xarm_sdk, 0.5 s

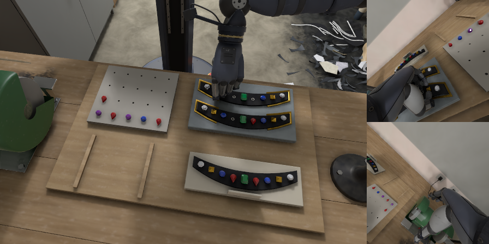R 451 -292 343, 0 0 -100, 100 0 0, 96, tips 15 -12 123, 21 106 124, 4 106 125, -13 107 122, -28 104 102. L 455 121 34, 3 -1 -100, -99 13 -3, 7, tips 17 -31 106, 18 -62 108, 6 -44 70, -10 -41 61, -22 -40 55. Camera 863 32 585, -50 0 -87, 0 100 0
right.set_servo_cartesian([451.5, -292.0, 343.2, -180.0, 0.0, 90.0])
right.set_gripper_position(850)
right.move_thumb(14.9, -12.0, 123.1)
right.move_index(21.1, 105.6, 124.2)
right.move_middle(3.9, 106.3, 125.3)
right.move_ring(-12.6, 106.7, 121.6)
right.move_little(-28.1, 104.4, 102.2)
left.set_servo_cartesian([455.0, 121.0, 34.1, -178.1, -0.2, -97.4])
left.set_gripper_position(61)
left.move_thumb(17.5, -31.4, 106.1)
left.move_index(18.3, -62.1, 107.5)
left.move_middle(6.5, -44.3, 69.7)
left.move_ring(-10.2, -41.1, 60.8)
left.move_little(-21.9, -39.5, 55.2)

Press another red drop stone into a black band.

right.set_servo_cartesian([451.3, -292.3, 343.0, -180.0, 0.0, 90.0])
left.set_servo_cartesian([459.2, 51.8, 64.6, -177.6, -0.1, -97.8])
left.set_gripper_position(88)
left.move_thumb(17.4, -29.2, 106.3)
left.move_index(17.8, -64.5, 107.5)
left.move_middle(6.5, -43.5, 74.3)
left.move_ring(-10.2, -39.5, 65.8)
left.move_little(-21.3, -39.3, 59.8)
